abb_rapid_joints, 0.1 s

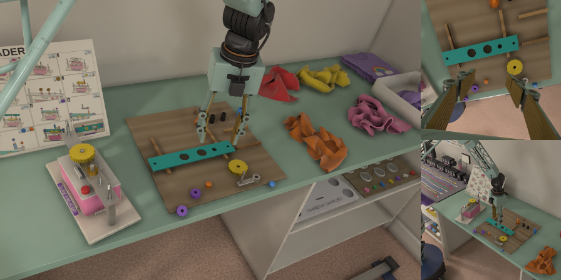R joints 10 43 102 2 36 -40, 793 -129 162, -2 2 -100, 48 -88 -3, 78. Torso joints 166. Base. Camera 78 -310 780, 72 20 -66, 39 -91 14
MoveAbsJ [10.0,42.8,102.2,1.7,36.2,-40.3], vmax, fine, tool0;
g_MoveTo 78.4;
Set_torso [165.6];
Set_base [0.0,0.0,0.0];

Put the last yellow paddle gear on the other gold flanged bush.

MoveAbsJ [12.1,46.9,97.7,-0.4,35.3,-35.1], vmax, fine, tool0;
Set_base [0.0,0.1,0.0];
